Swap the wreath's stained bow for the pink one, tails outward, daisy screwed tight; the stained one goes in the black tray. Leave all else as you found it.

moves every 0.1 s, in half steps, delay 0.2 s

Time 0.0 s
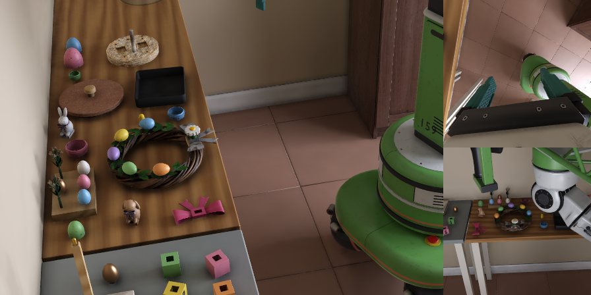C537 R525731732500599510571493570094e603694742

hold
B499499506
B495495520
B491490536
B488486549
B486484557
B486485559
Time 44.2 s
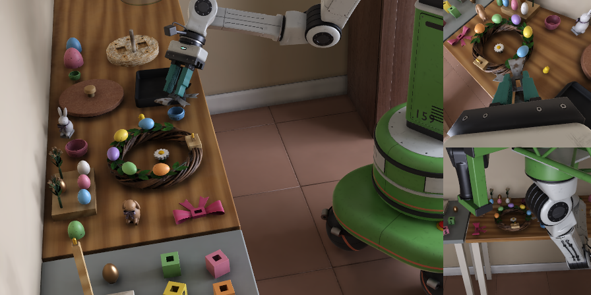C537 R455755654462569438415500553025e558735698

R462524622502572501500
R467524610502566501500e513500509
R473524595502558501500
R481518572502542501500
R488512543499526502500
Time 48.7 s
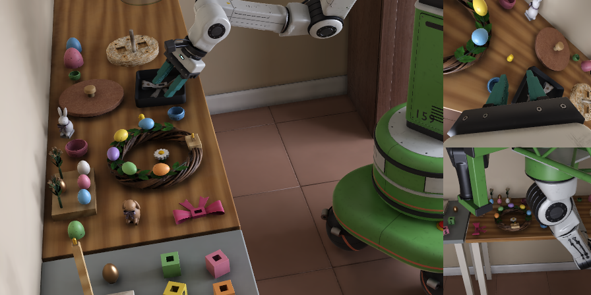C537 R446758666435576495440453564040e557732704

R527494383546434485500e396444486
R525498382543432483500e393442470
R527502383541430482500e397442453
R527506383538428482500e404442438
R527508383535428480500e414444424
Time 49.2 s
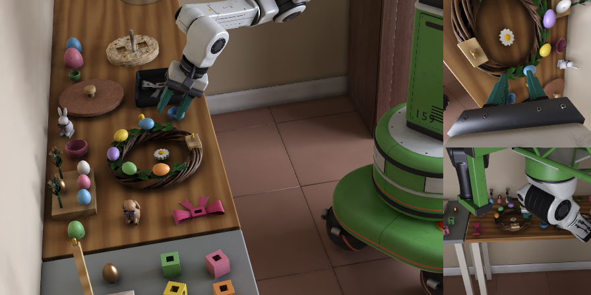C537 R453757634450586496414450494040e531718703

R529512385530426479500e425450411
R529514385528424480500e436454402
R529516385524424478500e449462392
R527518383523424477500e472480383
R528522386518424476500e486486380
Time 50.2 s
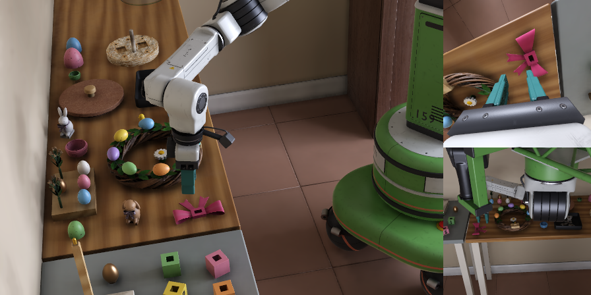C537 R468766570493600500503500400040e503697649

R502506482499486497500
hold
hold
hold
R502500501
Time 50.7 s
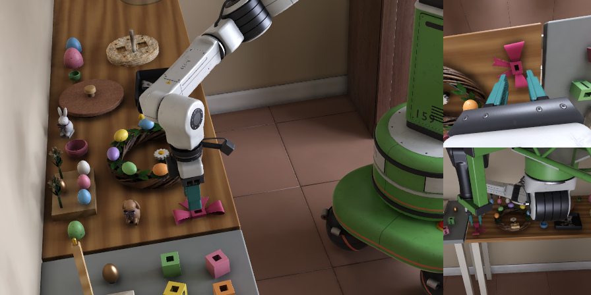C537 R469769562499600500522500403040e505694635

hold
R504510501501500498500
R509522501501498498500
R511534502
R509538501498498499500
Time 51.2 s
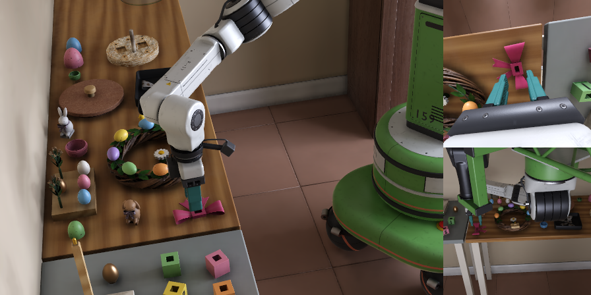C537 R470770562500600500522500403040e505694635

R506530502
R503516499
R500506500
hold
hold
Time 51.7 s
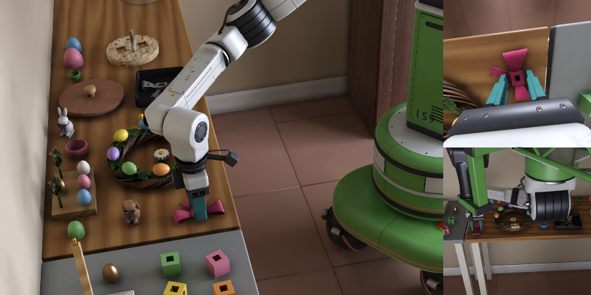C537 R472777563501600500524500403040e507697634

R502498501500500500481
hold
R500500500
hold
hold
hold
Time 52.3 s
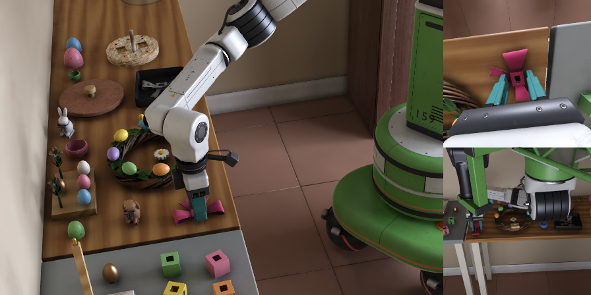C537 R472778563501600500524500403040e508697634

hold
hold
hold
hold
R500492500
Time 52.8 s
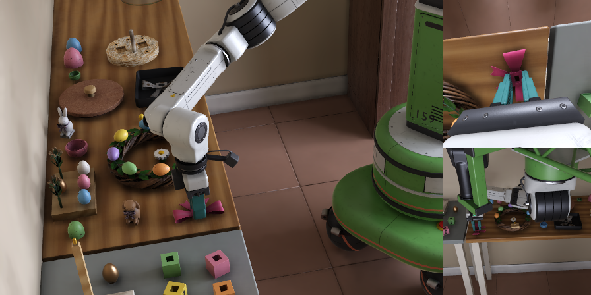C537 R472778563501600500524500403023e508697634

R502482501500502500500e497502508
R499464504500510500500e492498516
R499448512500520500500e487492527
R497436529502534501500e482490545
R497436548500548500500e486506560
R494446573500564500500e496524579
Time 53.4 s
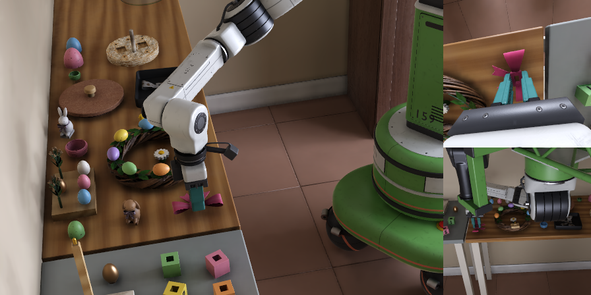C537 R472772563501600500519500402022e506697638

R494458592501574498500e502530590
R492472605501580498500e508532597
R491484612501584498497
R491496614501586498496
R491504614501584498509
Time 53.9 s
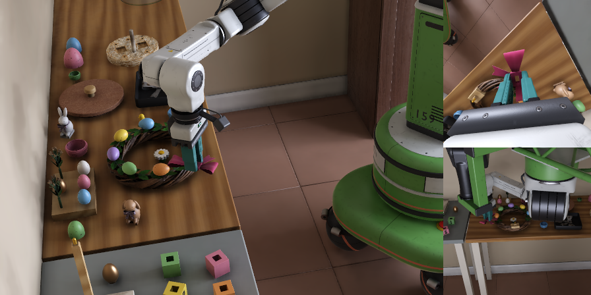C537 R470758584500600500458500409022e505702659

R494510607503576499500e538534576
R495514590502566501497e541534558
R497514563500548500496
R497510541500530500509
R498504521501516498500e502498516
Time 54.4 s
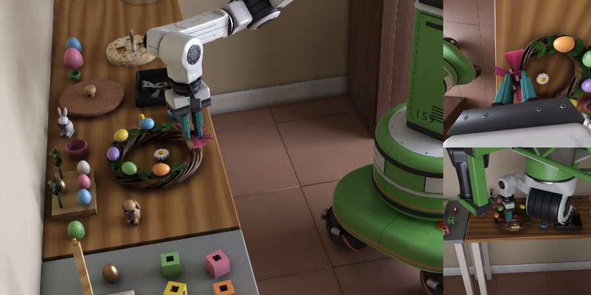C537 R469759612500600500408500461020e514711682

hold
hold
hold
hold
hold
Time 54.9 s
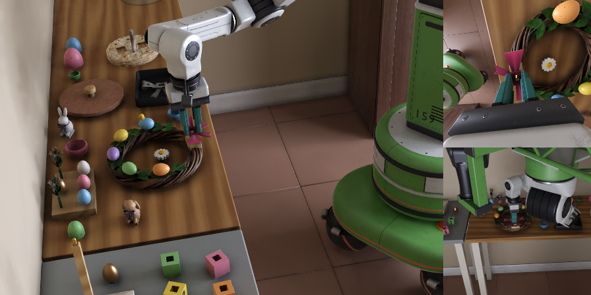C537 R468760618501600500403501475020e515711685

R501502503501498503500
R498506506
R497510508
R498514506
R499516504
R501516503
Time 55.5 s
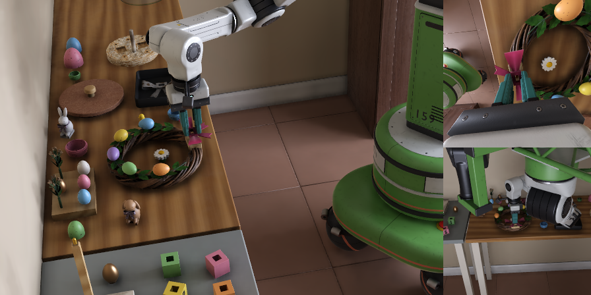C537 R468762619500600500403500474020e516712686

R500512500
R500510500
R500510500
R499512502
R499514502500500500509
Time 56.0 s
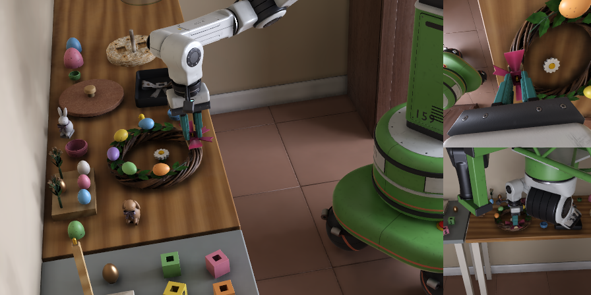C537 R468765619500600500403500474021e517713686

R500508500
R500506500502500501509
hold
R500506500502500501509
hold
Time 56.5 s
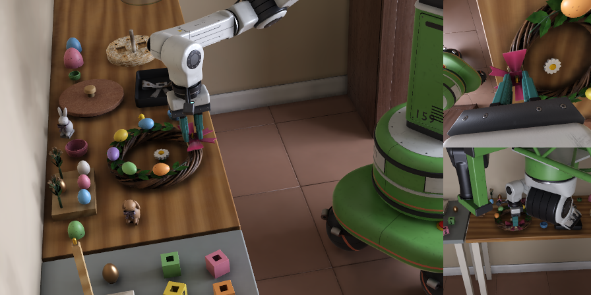C537 R468766620500600500403500474024e517713686

hold
R500506500500500500500
R500506500500500500509
hold
hold
R500506500500500500513
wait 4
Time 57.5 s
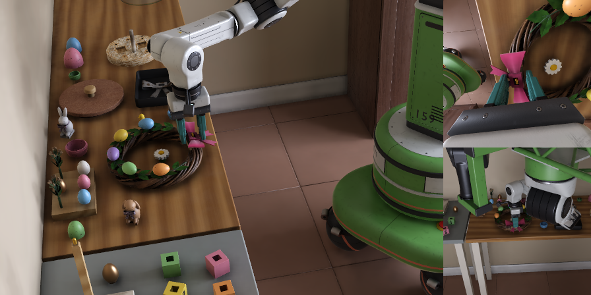C537 R468767620500600500403500474038e517713686

hold
hold
R502492501
R500482500500498500503e498498499
R489472498500496500503e491490496
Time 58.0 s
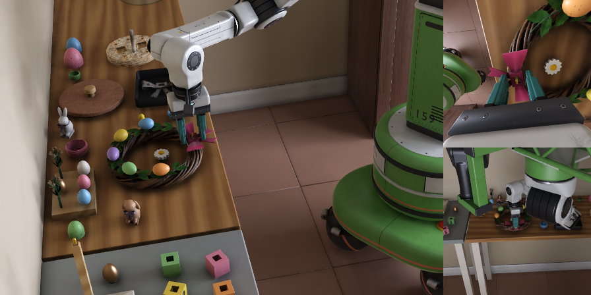C537 R468767620500600500403500474038e517713686

R478470493500492500508e479480491
R457476488500488500500e468470479
R440488482500486500504e464464467
R433502482500484500500e463464458
R436512481500484500500e469470456
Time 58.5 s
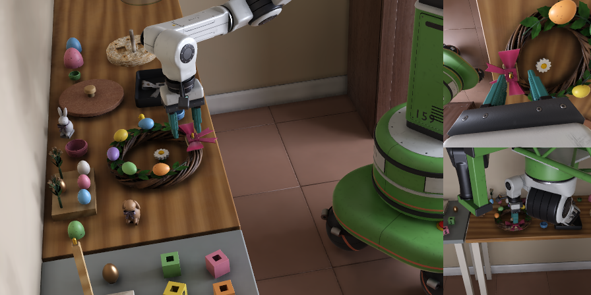C537 R463761618500600500405500468047e513709684

R451516487500488500500
R469514492499492502500
R485508497
hold
hold
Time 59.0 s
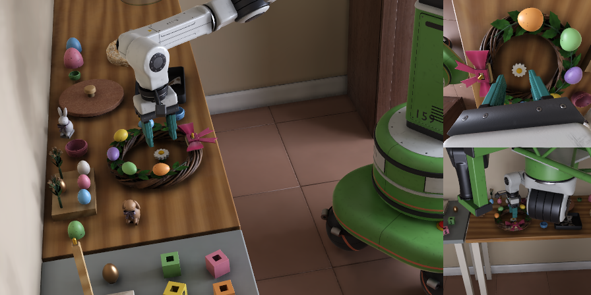C537 R448764614500600500410500457049e506702674

hold
R500514500
R500530500501500498497
R500544500
R500548500
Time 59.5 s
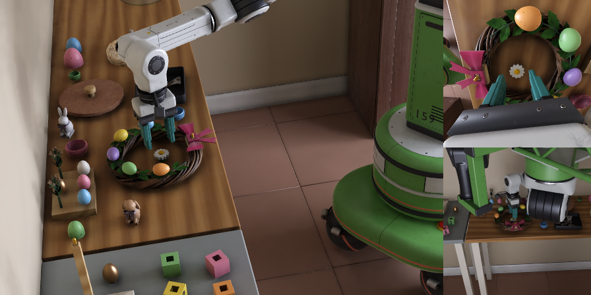C537 R448766614500600500410500457049e506702674

R502538501499500502497e508516491
R502524501e509514494
R500510500
hold
hold
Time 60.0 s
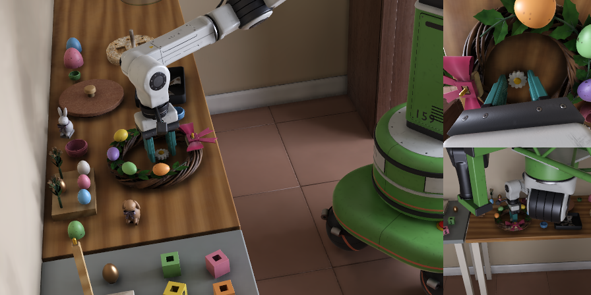C537 R448776614500600500410500457044e507705671

R500500500500500500485
hold
hold
hold
hold
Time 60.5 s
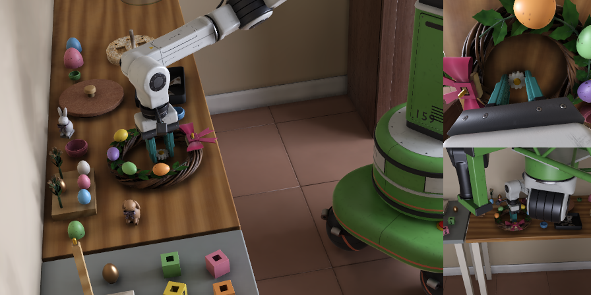C537 R448776614500600500410500457035e507705671

hold
R503488502500488500500
R506474502500470500500
R511454502500448500500e493486522
R515438503501426498500e491480528
R524432507501410498500e490476537
R533434508500402500500e491474542
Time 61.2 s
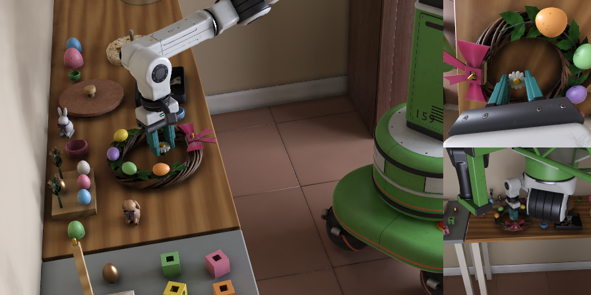C537 R449770614499600500421500438034e507703674

R543448512500400500500e497478544
R547462512501400498500e507494536
R547478512501406498500e513510528
R542492509501416498500e511508527
R532498507501438498500e506500521
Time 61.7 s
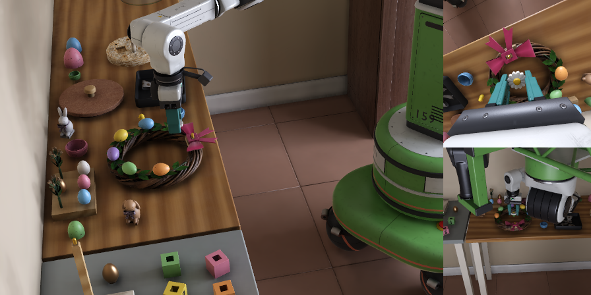C537 R460755617499600500507500400034e506698685

R519498503500460500500
R509498504500480500500
hold
R500500500
hold
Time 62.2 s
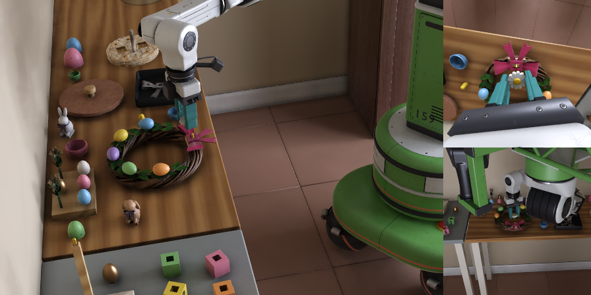C537 R466754619500600500548501412034e508699690

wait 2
R503506502
R509512504498500499500
R511518505
R508520506
R505516503
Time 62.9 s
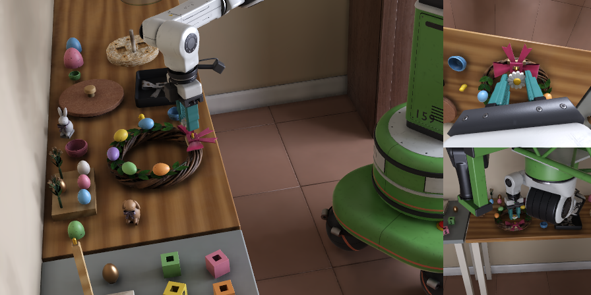C537 R467756619500600500548500412034e509700690

R502512501
R500508500
R500506500e505510496
R502506501
R500506500
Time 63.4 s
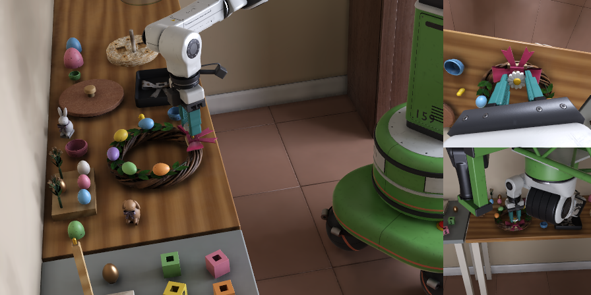C537 R468760620500600500548500412034e510701691

R500508500
R500508500
R500508500
R500506500
hold
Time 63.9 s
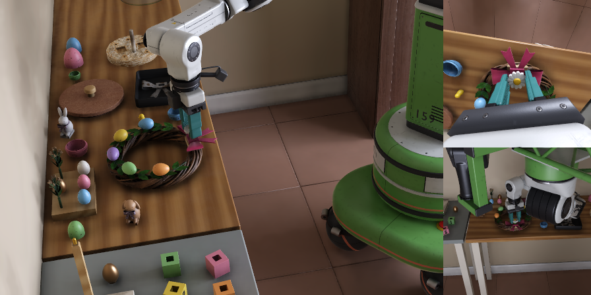C537 R468762620500600500548500412034e511703690

hold
R500508500500528500500
R500508500500558500500e512520493
R500508500500586500500e518530491
R500508500500608500500e521534487
R500508500500618500500e523538484
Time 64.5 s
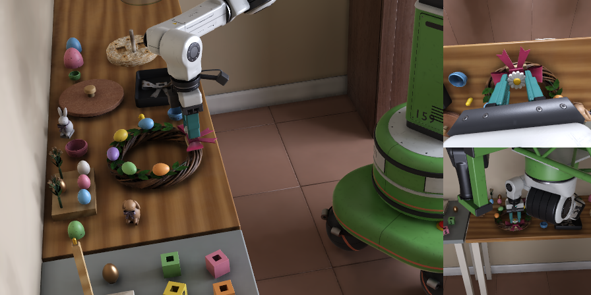C537 R468762620500600500521500402034e512704690

R500508500500620500500e524538482
R500508500500620500500e525536481
R500508500500620500500e526536479
R500508500500622500500e524536478
R500508500500620500500e526534476
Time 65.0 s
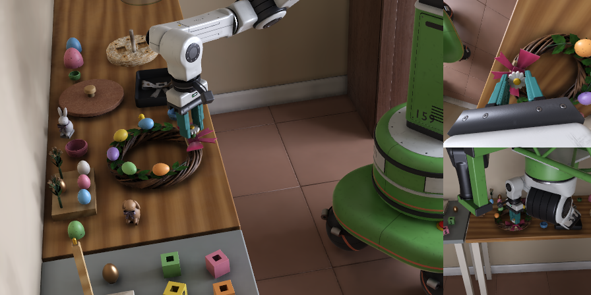C537 R468762620500600500431500427034e517713686

R500508500498616499500e526532476
R500508500498612499500e517518485
R500508500500610500500e506508494
R500508500500610500500e504504498
R500508500500610500500e503502499
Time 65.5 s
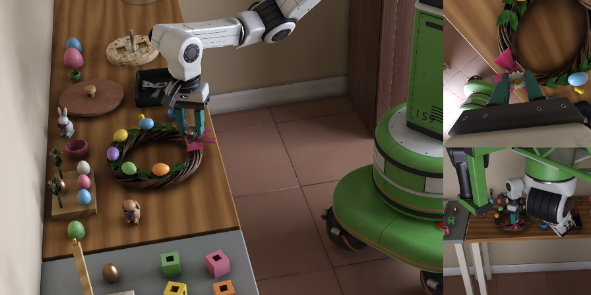C537 R468762620500600500403500526034e522720681

R500508500500610500500e504504498
R500508500498610499500e504504498
R500508500498610499500e500502500
R500508500500610500500e500502500
R500508500498610499500e503502499
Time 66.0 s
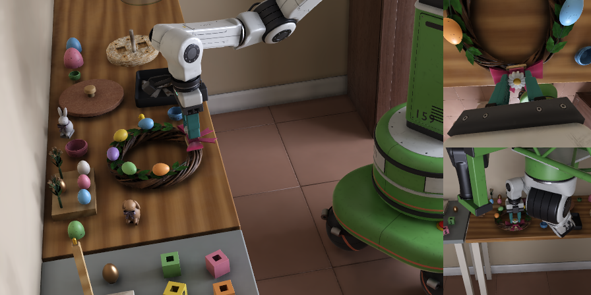C537 R468762620500600500471500596034e523720680

R500508500498610499500e503502499
R500508500500610500500e500502500
R500508500500608500500e504506498
R500508500498608499500e504504498
R500508500498610499500e502500501
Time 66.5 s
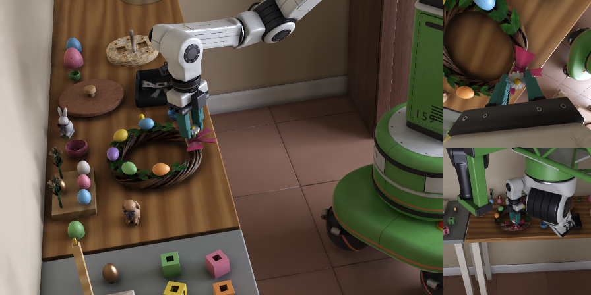C537 R468762620500600500565500576034e522720680

R500508500500610500500e505506496
R500508500500610500500e505506496
R500508500500590500500e505506496
R500508500500548500500
hold
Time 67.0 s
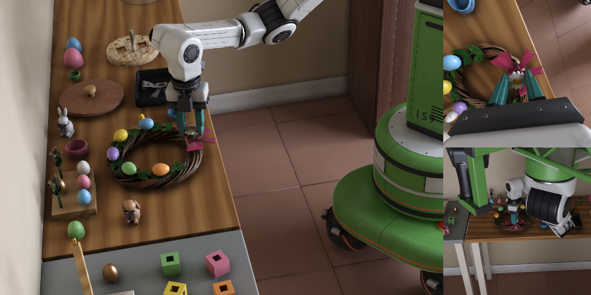C537 R468762620500600500597500478034e523721680

hold
R500508500500500500511
hold
hold
hold
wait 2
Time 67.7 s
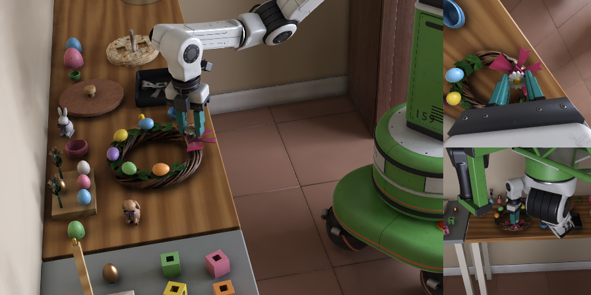C537 R468762620500600500594500466038e523721679

R500498500500494500500
R500498500500456500500
R500498500500410500500
R500498500500388500500
R500498500498382499500e476466525
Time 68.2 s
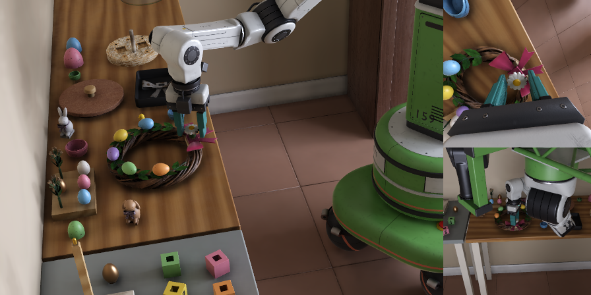C537 R468763619500600500598500479045e522720680

R502498501498382499500
R502498501500382500500e479470520
R500498500500382500500
R500498500500382500500e480468516
R499498502499382502500
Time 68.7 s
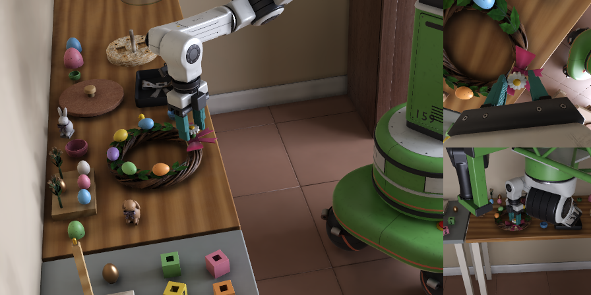C537 R468763619500600500556500583045e516711687

R500500500498380499500e484470513
R500498500500380500500
R501498498500382500500e484470509
R500498500500382500500
R500500500500382500500e487472506
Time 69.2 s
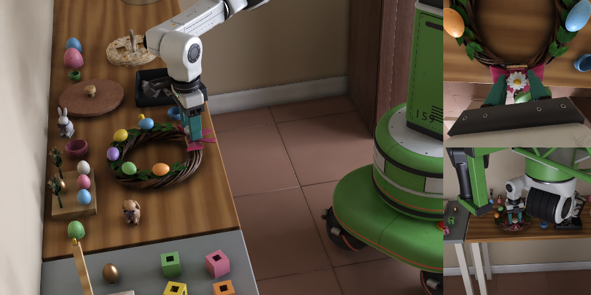C537 R468762619500600500451500587045e510702691

R500498500500386500500
R500498500498390499500e492484504
R500498500498392499500e503504502
R502498501500392500500e504508501
R500498500500392500500e502502501
